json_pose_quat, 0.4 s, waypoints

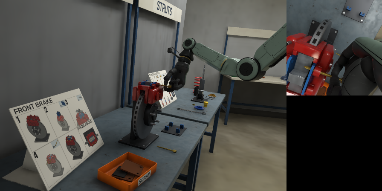R 677 138 1023, -7 90 -42, 8 -42 -90, 0, tips 22 45 128, 26 63 131, 8 53 79, -13 50 70. Base. Camera -88 1060 1241, 69 -69 -22, -69 -71 9
{"arm": {"position": [0.677, 0.138, 1.023], "rotation": [0.537, -0.842, -0.056, 0.009], "gripper": 0.000, "thumb": [0.022, 0.045, 0.128], "index": [0.026, 0.063, 0.131], "middle": [0.008, 0.053, 0.079], "ring": [-0.013, 0.050, 0.070]}, "base": [0.000, 0.000, 0.000]}

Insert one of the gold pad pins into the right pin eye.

{"arm": {"position": [0.689, 0.143, 1.023], "rotation": [0.500, -0.864, -0.064, -0.002], "gripper": 0.001, "thumb": [0.024, 0.051, 0.126], "index": [0.026, 0.057, 0.128], "middle": [0.008, 0.054, 0.077], "ring": [-0.013, 0.051, 0.068]}}
